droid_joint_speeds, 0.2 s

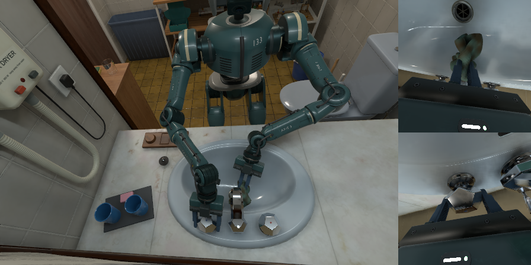R joints 65 18 -57 58 32 -69 45, 712 -190 53, 58 -11 -81, 19 98 1, 71. L joints 77 16 -103 88 34 -50 71, 564 -41 3, 62 -31 -72, 44 90 -1, 14. Torso joints 342. Base. Camera 821 -111 787, -57 -11 -81, 1 99 -15

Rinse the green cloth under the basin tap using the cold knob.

[-0.03, 0.16, 0.08, 0.05, 0.48, 0.27, -0.91, 0.45, 0.00, 0.00, 0.00, 0.00, 0.00, 0.01, 0.00, 0.94, 0.000, 0.000, 0.000, 0.00]
